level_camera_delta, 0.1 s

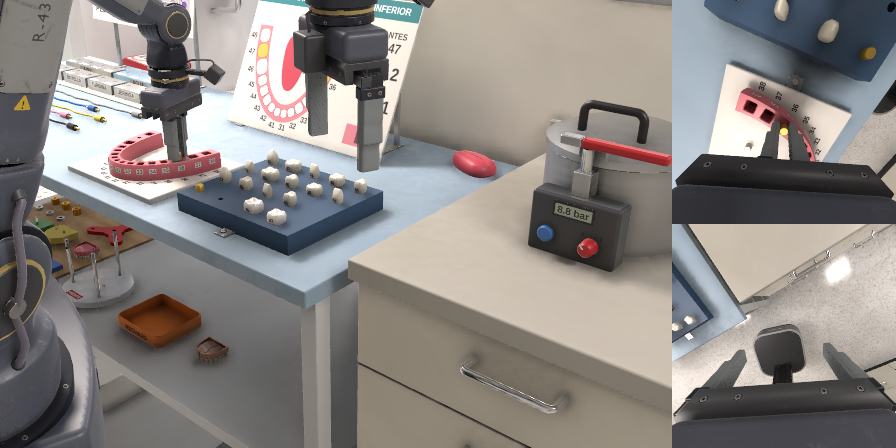R 4 258 761, 0 100 1, 42 1 -91, 110. L -281 456 1288, 0 100 0, -42 1 -91, 12. Base. Camera 511, 0 42 91, 100 1 0

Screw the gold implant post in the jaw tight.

R500500500 L499500500500559501488
